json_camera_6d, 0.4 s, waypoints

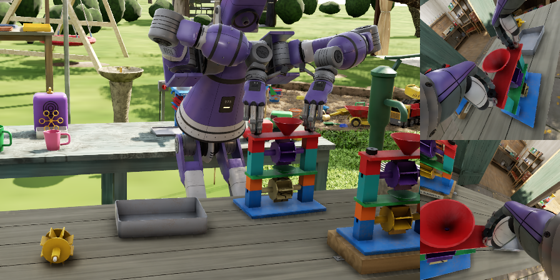R 137 -35 1766, -4 97 25, -17 24 -96, 21, tips 15 28 125, 24 64 126, 6 63 126, -10 40 66. L 306 -44 1827, -4 97 25, 39 -22 90, 20, tips 15 -27 124, 24 -63 125, 6 -62 125, -10 -40 64. Base. Camera 665, 4 -97 -25
{"right": {"position": [0.137, -0.035, 1.766], "rotation": [0.986, 0.077, -0.151, -0.165, 0.242, -0.956], "gripper": 0.021, "thumb": [0.015, 0.028, 0.125], "index": [0.024, 0.064, 0.126], "middle": [0.006, 0.063, 0.126], "ring": [-0.010, 0.040, 0.066]}, "left": {"position": [0.306, -0.044, 1.827], "rotation": [-0.922, -0.134, 0.364, 0.386, -0.219, 0.896], "gripper": 0.020, "thumb": [0.015, -0.027, 0.124], "index": [0.024, -0.063, 0.125], "middle": [0.006, -0.062, 0.125], "ring": [-0.010, -0.040, 0.064]}, "base": [0.000, 0.000, 0.000]}

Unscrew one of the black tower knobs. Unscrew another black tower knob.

{"right": {"position": [0.137, -0.035, 1.766], "rotation": [0.960, -0.043, 0.278, 0.280, 0.251, -0.927], "gripper": 0.005, "thumb": [0.016, 0.043, 0.121], "index": [0.023, 0.056, 0.124], "middle": [0.006, 0.055, 0.123], "ring": [-0.010, 0.041, 0.060]}, "left": {"position": [0.306, -0.044, 1.827], "rotation": [-0.997, -0.025, -0.070, -0.062, -0.254, 0.965], "gripper": 0.005, "thumb": [0.016, -0.040, 0.121], "index": [0.023, -0.055, 0.123], "middle": [0.006, -0.055, 0.122], "ring": [-0.010, -0.040, 0.060]}, "base": [0.000, 0.000, 0.000]}
